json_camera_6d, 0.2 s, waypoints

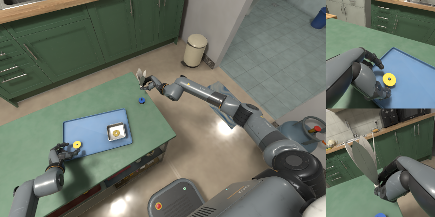R -120 -130 922, -85 25 45, -4 -90 43, 6, tips 17 35 123, 25 59 126, 6 57 124, -14 43 57. L -444 195 763, 25 -13 96, 94 28 -21, 32, tips 17 -13 124, 26 -79 125, 6 -44 75, -13 -40 66. Base. Camera 834, 6 -49 -87
{"right": {"position": [-0.120, -0.130, 0.922], "rotation": [-0.519, -0.346, -0.782, -0.042, -0.903, 0.427], "gripper": 0.006, "thumb": [0.017, 0.035, 0.123], "index": [0.025, 0.059, 0.126], "middle": [0.006, 0.057, 0.124], "ring": [-0.014, 0.043, 0.057]}, "left": {"position": [-0.444, 0.195, 0.763], "rotation": [0.241, -0.951, -0.194, 0.937, 0.280, -0.210], "gripper": 0.032, "thumb": [0.017, -0.013, 0.124], "index": [0.026, -0.079, 0.125], "middle": [0.006, -0.044, 0.075], "ring": [-0.013, -0.040, 0.066]}, "base": [0.000, 0.000, 0.000]}

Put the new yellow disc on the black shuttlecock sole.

{"right": {"position": [-0.120, -0.130, 0.922], "rotation": [-0.518, -0.346, -0.782, -0.042, -0.903, 0.428], "gripper": 0.000, "thumb": [0.022, 0.064, 0.111], "index": [0.023, 0.039, 0.117], "middle": [0.006, 0.043, 0.117], "ring": [-0.014, 0.043, 0.057]}, "left": {"position": [-0.442, 0.190, 0.781], "rotation": [0.250, -0.953, -0.171, 0.938, 0.282, -0.203], "gripper": 0.028, "thumb": [0.017, -0.017, 0.124], "index": [0.026, -0.076, 0.125], "middle": [0.006, -0.044, 0.073], "ring": [-0.013, -0.040, 0.067]}, "base": [0.000, 0.000, 0.000]}
